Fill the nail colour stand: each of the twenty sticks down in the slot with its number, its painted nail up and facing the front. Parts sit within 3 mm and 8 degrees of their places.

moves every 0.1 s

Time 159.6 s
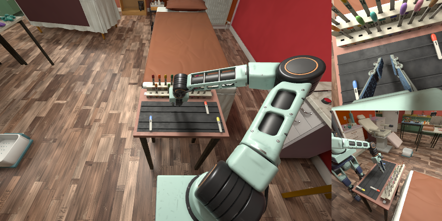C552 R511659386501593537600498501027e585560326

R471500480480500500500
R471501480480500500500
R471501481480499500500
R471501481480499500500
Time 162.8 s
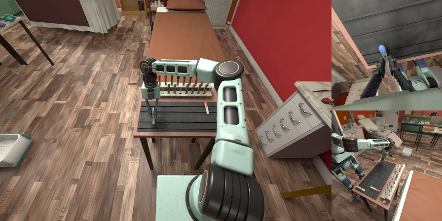C552 R478660368501594467600500504013e550577348

R527488528518501501500
R528489529519501500500
R528490529519500500500
R527491528519500500500e527482484
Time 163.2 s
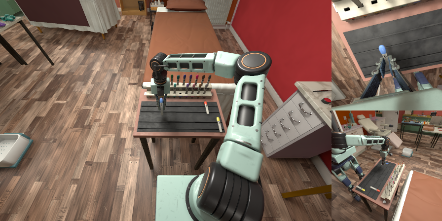C552 R491655380501600495600499503013e563566341

R528492528519501500500
R528493528519501500500
R528494528519501500500
R528494527519501500500
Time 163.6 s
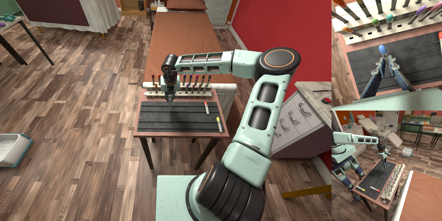C552 R503652392501597524600499501013e573559334

R527495526519500501500e523494482
R528497528520500501500e523499483
R528498530519501501500e521502485
R526498532519501500500e517506489
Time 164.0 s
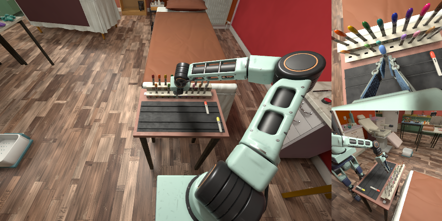C552 R515651405500586550600499500013e583558326

R521500531519501500500e515513493
R516501528520500500500
R510503519519500500500
R504505511519501500500
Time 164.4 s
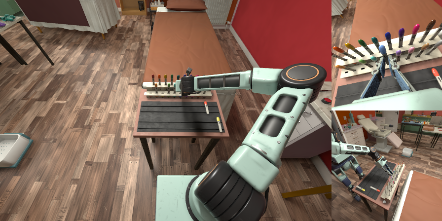C552 R522652415501569572600499499013e589565324

R501508505516501500500
R499508501512500501500
R500507500
R500505500502500500500
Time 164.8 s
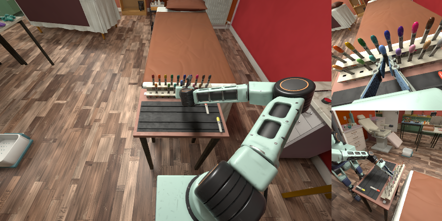C552 R522655416501558582600500499013e592576324

R500503501
R500502500
hold
hold
hold
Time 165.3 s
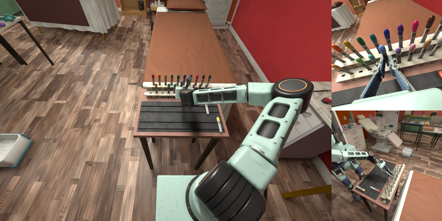C552 R522656416501558582600500499013e592577324

R500502500
R500504500501500500500
R500506500
R500508500
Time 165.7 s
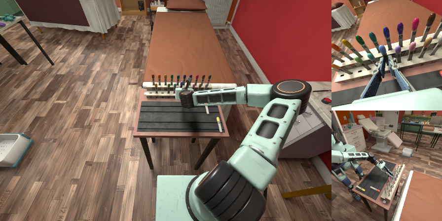C552 R522658416501557582600500499013e592579324

R500509500
R499509500
R500508500
R500506500
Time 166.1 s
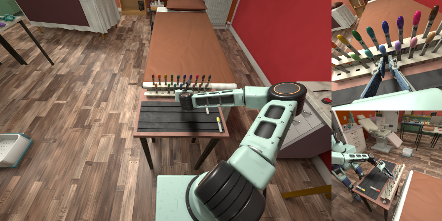C552 R522661416501557582600500499013e592582325

hold
hold
hold
R500500500500500500514
hold
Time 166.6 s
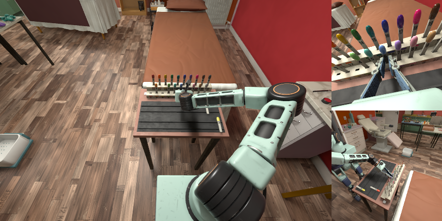C552 R522662416501557582600500499017e592582325

hold
hold
hold
hold
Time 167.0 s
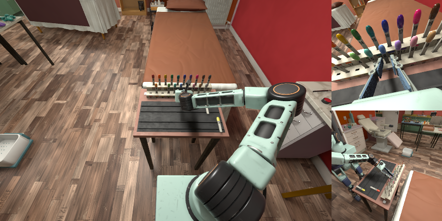C552 R522662416501557582600500499027e592582325

R500499498
R500498494499500500500
R502495488495500500500
R504493481488501500500
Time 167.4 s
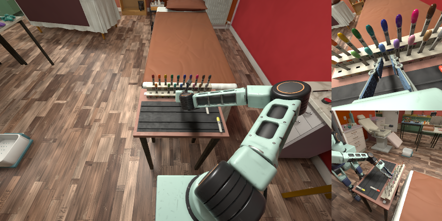C552 R522660412501562579600500499027e593579324

R508493477483501500500
R515496476481500501500e503461486
R521498476480500501500e505462482
R526499476480500500500e503465482
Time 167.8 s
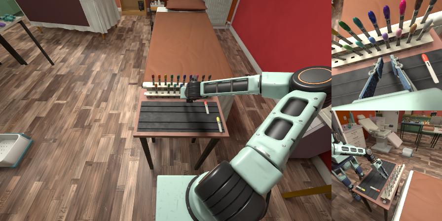C552 R529659402501581559600500498027e594563319

R527499476480501500500e502469483
R529499475480501501500e501475484
R529500476480501501500e503484486
R529500476480500500500e505494489
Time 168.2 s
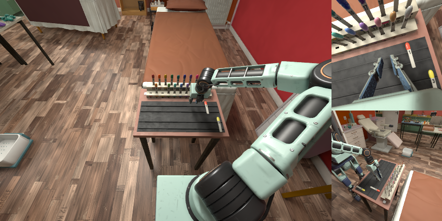C552 R541658391500594533600501497027e595552311

R529501476479500500500e507502493
R529501476480501501500
R529501476480501501500
R529501475479500500500
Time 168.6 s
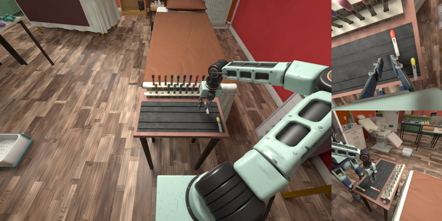C552 R553658380499600504600502496027e598554309

R529502475479500500500
R528502475480500500500
R528502476481500500500e501514507
R529503475480501500500e500518510
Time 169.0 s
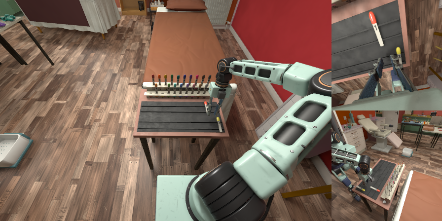C552 R566659369497597475600502496027e599559310

R527507477480501500500
R524510480480500499500
R519511484481500499500
R512511490484500500500
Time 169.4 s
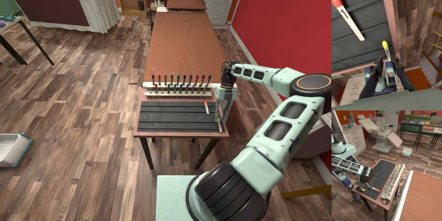C552 R574663362496587451600501495027e596568317

R507508495489500500500
R503505498495500499500
hold
hold
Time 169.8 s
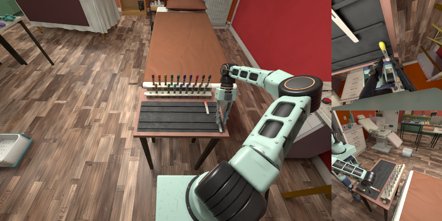C552 R576665361496582443600501494027e594573321

hold
R500507501
R500513501500499500500
R500514501
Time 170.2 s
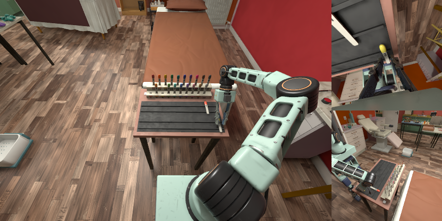C552 R576669361497582443600501495027e594574322

R500510500500500499482
R500506500
hold
hold
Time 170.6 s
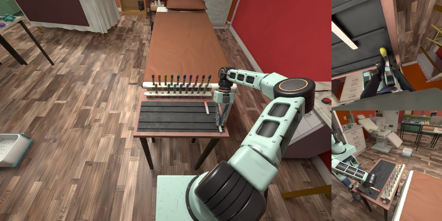C552 R576671361497582443600500495013e593576323

hold
hold
R500495500503500500495
R498488501506500500500
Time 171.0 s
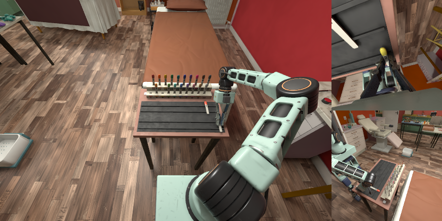C552 R576669361498584445600499495013e594575322

R492479504510500500500
R484475509514500500500e509472481
R474478515515500500500e505476485
R466483521516500500500
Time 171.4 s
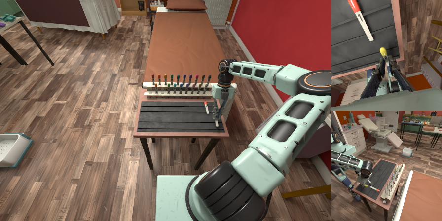C552 R567660366499593464600500495013e597563315

R463488524516500500500
R461490524516499501500
R460491524516499501500
R460491524516500500500e492488502
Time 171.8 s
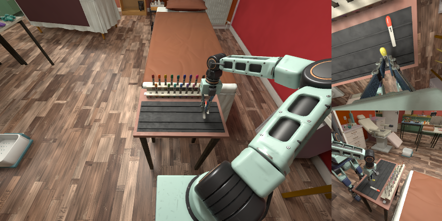C552 R550655377499599487600500496013e594556315

R461491523516500500500e492489503
R461491523517500500500e489487504
R461492522517500500500e487486505
R461493522516500500500
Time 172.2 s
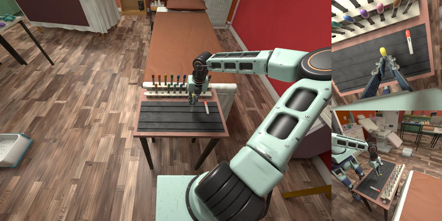C552 R533652386500599511600500496013e588550317

R462494522516500500500
R461495522516499500500
R460495521516499500500e479492513
R461496521517500500500e479496514
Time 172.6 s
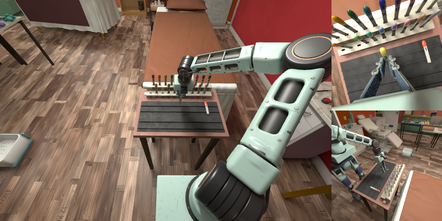C552 R516650396501594534600500496013e579545323

R461497521517500500500
R460497522517499500500
R461498525516499500500
R464499527516500500500e475515522
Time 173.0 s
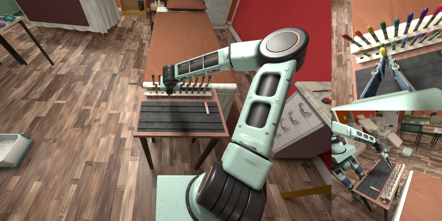C552 R499649406501583556600500497013e568546331

R470500528516500500500
R476501526517500500500
R487503518517500500500
R495505510517500500500
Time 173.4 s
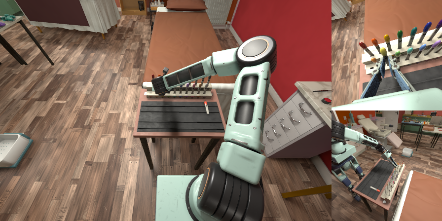C552 R491649416502567574600500497013e559554338

R500507505514500499500
R500508501509500499500
R500507500505500500500
R500506500
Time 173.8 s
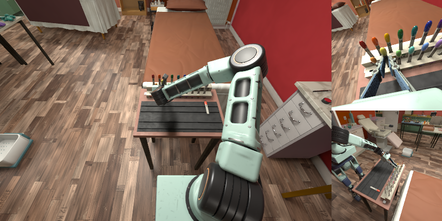C552 R490653416502557582600500497013e558561341

R500504500
hold
hold
R501503500
R501505500
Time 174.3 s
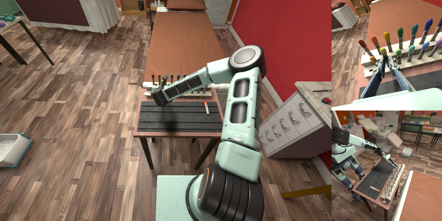C552 R490654416502557582600500497013e558562342

R501507500
R500508500
R500510500
R500511500
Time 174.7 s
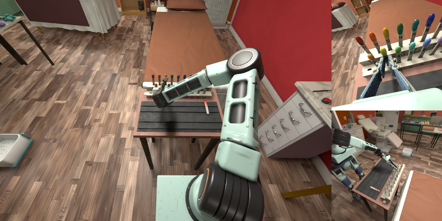C552 R491657416502557582600500497013e558565343

R500508500
R500505500
R500503500
hold
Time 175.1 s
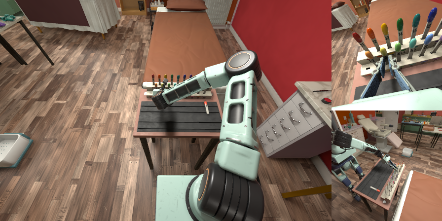C552 R491660416502557582600500497013e558567343

hold
R500501500499501500514
hold
hold
